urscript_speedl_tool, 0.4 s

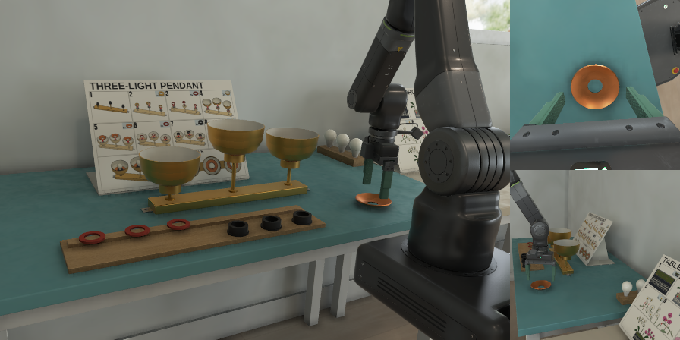R 328 367 1125, 0 100 0, 15 0 -99, 101. Base. Camera 416, 2 29 96, 100 -6 0

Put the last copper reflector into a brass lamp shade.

speedl(in_tool([-0.001, 0.001, 0.044, 0.00, 0.00, 0.00]), a=5)
rq_move(21)
set_base([0.000, 0.000, 0.000])
